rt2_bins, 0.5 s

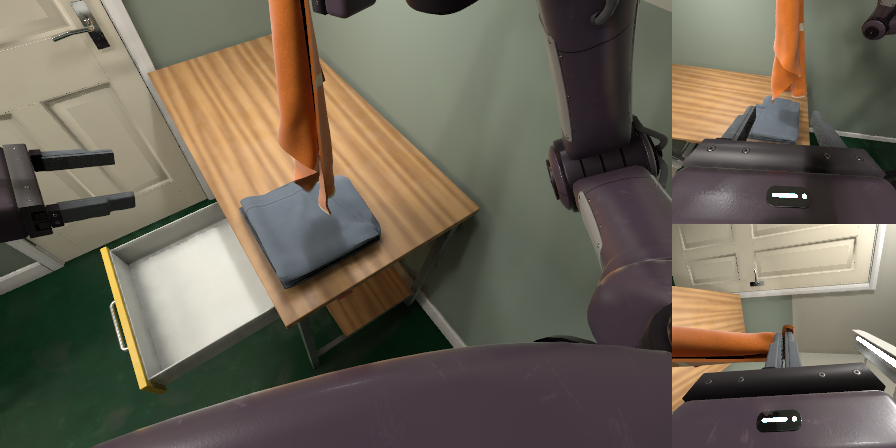R 558 -63 1451, 86 48 -17, 15 9 99, 3. L 466 194 1245, 34 -85 -41, -93 -37 0, 80. Base. Head -14 57. Camera 123 -16 1574, 52 -14 -84, -25 -97 0

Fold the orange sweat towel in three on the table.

0 116 126 127 98 113 166 249 128 128 128 128 128 128 70 128 128 128 128 128
